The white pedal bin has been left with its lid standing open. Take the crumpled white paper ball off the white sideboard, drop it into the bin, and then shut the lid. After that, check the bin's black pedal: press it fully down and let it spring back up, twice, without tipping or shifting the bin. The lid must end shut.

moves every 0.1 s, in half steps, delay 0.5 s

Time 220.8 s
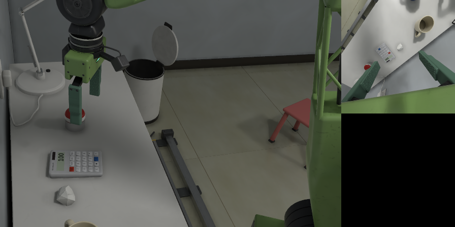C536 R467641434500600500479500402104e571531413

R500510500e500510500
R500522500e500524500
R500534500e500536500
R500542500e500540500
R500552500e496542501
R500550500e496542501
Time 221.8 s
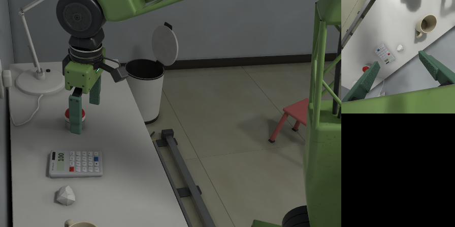C536 R467649434500600500479500402104e570538413

R500542500e500542500
R500542500e500542500
R502540501e502540501
R500538500e502540501
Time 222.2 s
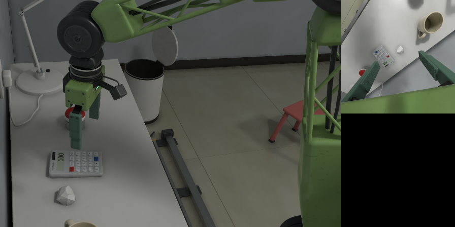C536 R467659434500600500479500402104e570547413

R500538500e500540500
R500540500e500540500
R500538500e500540500
R500538500e500540500
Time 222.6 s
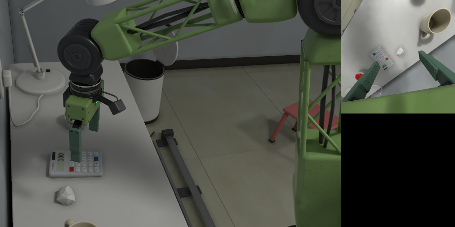C536 R467668434500600500479500402104e570556413

R500534500e503540499
R500524500e504534499
Re504518499
hold
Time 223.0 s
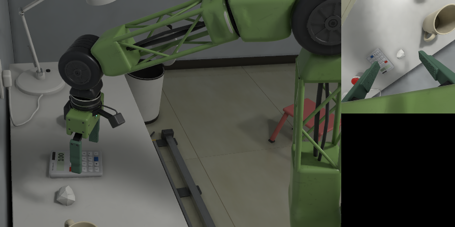C536 R467677434500600500479500402104e570565413

hold
hold
R500502500
R500502500500500500463
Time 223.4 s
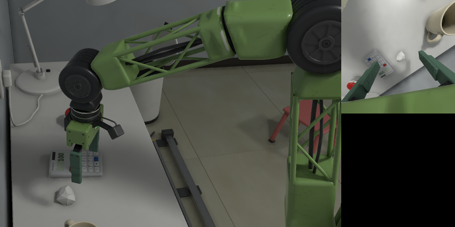C536 R467684434500600500479500402104e570574413

R491516501500502500500
R480534504500504500500
R467554506500506500500
R460564507500510500500
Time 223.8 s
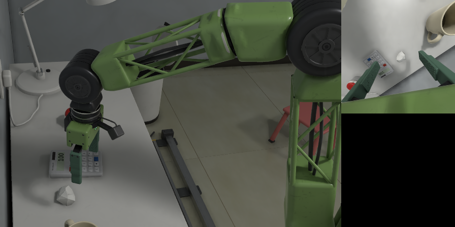C536 R467684434500600500479500402104e571574413

R458570508500510500500
R462570507500508500500
R474562504500506500500
R484552503
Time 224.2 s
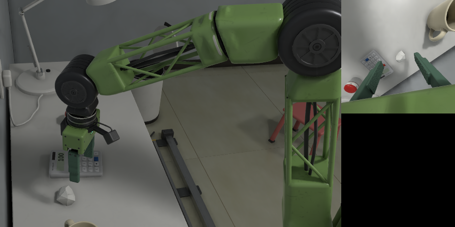C536 R463691435500600500477500403067e564576414

R493546502
R496546501
R500542500
R500538500
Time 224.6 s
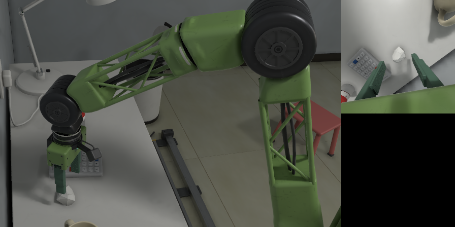C536 R456704436501600500471500404067e553579417

R500524500
hold
hold
R500500500500502500461
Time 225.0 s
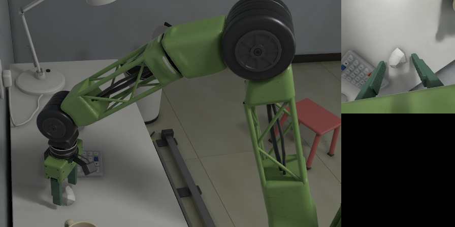C536 R454715436500600500470500404067e545582418

hold
hold
hold
hold
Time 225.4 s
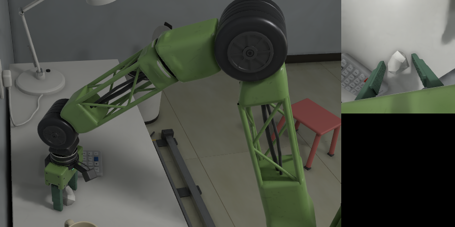C536 R454719436500600500470500404067e542583419

hold
hold
R500484500
R502464501
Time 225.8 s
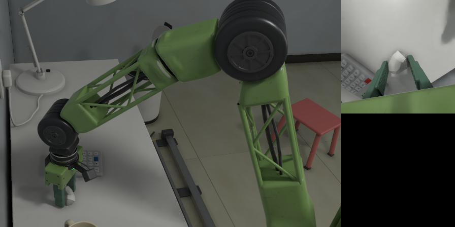C536 R454719436500600500470500405044e542583419

R516444503
R532432506
R558442510500502500494
R580464512
